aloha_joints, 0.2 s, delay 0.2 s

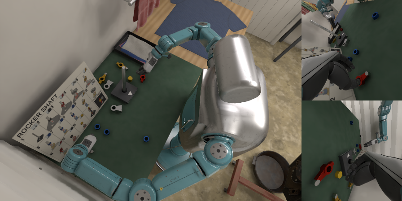R joints 26 65 -29 132 62 -50 -45, 443 -217 92, 58 -6 -81, 10 99 0, 5, tips 15 37 124, 21 57 125, 5 57 125. L joints 77 41 -66 63 101 -77 -89, 588 276 77, 24 8 -97, 16 98 12, 35, tips 15 -23 124, 21 -72 125, 4 -74 125. Torso joints 304. Base. Camera 357 414 1012, -2 -44 -90, -97 -20 11
[1.352, 0.723, -1.157, 1.097, 1.764, -1.346, -1.557, 0.37, 0.015, -0.023, 0.124, 0.021, -0.072, 0.125, 0.004, -0.074, 0.125, 0.446, 1.127, -0.512, 2.301, 1.079, -0.868, -0.784, 0.05, 0.015, 0.037, 0.124, 0.021, 0.057, 0.125, 0.005, 0.057, 0.125, 0.304, 0.000, 0.000, 0.000]

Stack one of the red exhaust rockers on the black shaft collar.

[1.296, 0.696, -1.145, 1.018, 1.775, -1.330, -1.662, 0.39, 0.015, -0.020, 0.125, 0.021, -0.073, 0.125, 0.004, -0.073, 0.125, 0.446, 1.127, -0.512, 2.302, 1.078, -0.868, -0.783, 0.05, 0.015, 0.037, 0.124, 0.021, 0.057, 0.125, 0.005, 0.057, 0.125, 0.304, 0.000, 0.000, 0.000]
